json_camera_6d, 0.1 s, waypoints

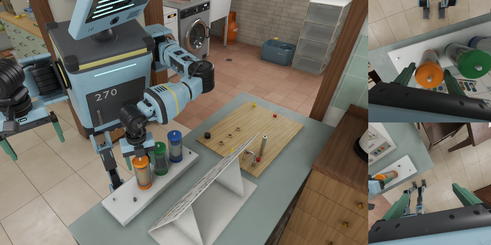R -399 64 676, 2 78 63, -83 37 -43, 110. L -157 150 901, 2 78 63, 94 -22 25, 71. Base. Camera 1650, -2 -78 -63
{"right": {"position": [-0.399, 0.064, 0.676], "rotation": [0.561, 0.509, -0.653, -0.827, 0.366, -0.426], "gripper": 0.110}, "left": {"position": [-0.157, 0.150, 0.901], "rotation": [-0.334, -0.586, 0.739, 0.942, -0.220, 0.252], "gripper": 0.071}, "base": [0.000, 0.000, 0.000]}

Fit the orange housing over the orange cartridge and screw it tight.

{"right": {"position": [-0.399, 0.064, 0.676], "rotation": [0.559, 0.512, -0.653, -0.829, 0.365, -0.424], "gripper": 0.110}, "left": {"position": [-0.157, 0.150, 0.901], "rotation": [-0.337, -0.585, 0.737, 0.941, -0.222, 0.254], "gripper": 0.071}, "base": [0.000, 0.000, 0.000]}
